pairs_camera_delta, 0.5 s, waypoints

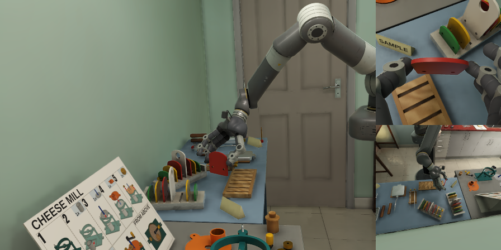R 119 124 1357, -44 83 -34, -74 -12 67, 78, tips 0 -50 176, 30 73 178, 0 51 178, -30 73 178. Base. Camera 1395, -8 -98 -20

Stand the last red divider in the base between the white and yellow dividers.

position x=-90 y=-7 z=-36 rotation rx=+4.7 ry=+31.4 rz=+8.0 grip=-15 thumb thumb_x=+0 thumb_y=+6 thumb_z=-1 index index_x=+0 index_y=+0 index_z=+0 middle middle_x=+0 middle_y=-7 middle_z=-1 ring ring_x=+0 ring_y=+0 ring_z=+0 | base forward=+0 left=+0 turn_left=+0.0
